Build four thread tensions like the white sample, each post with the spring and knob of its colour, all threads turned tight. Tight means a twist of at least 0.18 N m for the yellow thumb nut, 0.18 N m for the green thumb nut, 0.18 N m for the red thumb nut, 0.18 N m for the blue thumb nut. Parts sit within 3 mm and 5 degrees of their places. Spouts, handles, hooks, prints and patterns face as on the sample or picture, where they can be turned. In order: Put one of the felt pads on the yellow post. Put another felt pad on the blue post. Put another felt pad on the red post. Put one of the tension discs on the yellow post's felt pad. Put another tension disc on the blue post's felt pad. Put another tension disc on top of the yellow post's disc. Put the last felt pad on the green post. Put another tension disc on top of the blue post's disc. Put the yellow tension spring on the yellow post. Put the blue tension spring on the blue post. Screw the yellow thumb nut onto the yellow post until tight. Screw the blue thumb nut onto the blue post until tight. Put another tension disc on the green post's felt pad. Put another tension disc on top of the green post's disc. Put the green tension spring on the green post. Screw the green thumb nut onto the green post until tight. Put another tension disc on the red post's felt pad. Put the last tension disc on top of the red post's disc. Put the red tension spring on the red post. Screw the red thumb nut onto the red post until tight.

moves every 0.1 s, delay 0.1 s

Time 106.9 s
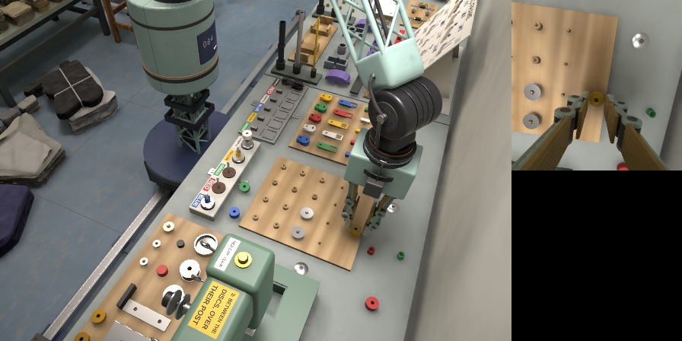C550 R560690370499600500591501459028e510533449

hold
hold
hold
R500505500500498500508
R499511501500497500500
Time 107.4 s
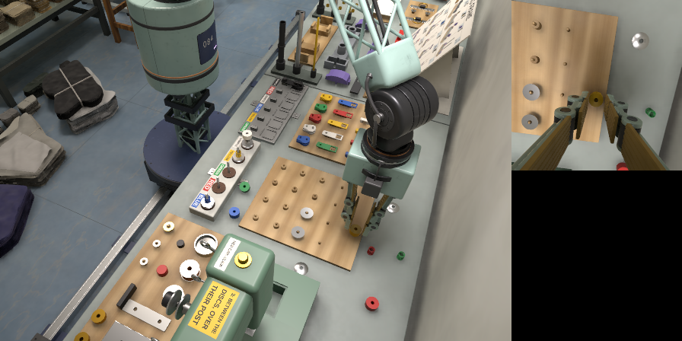C550 R560690371500600500591500459028e510532449

R499512501
R500508500500499500500
R500505500
R500505500
hold
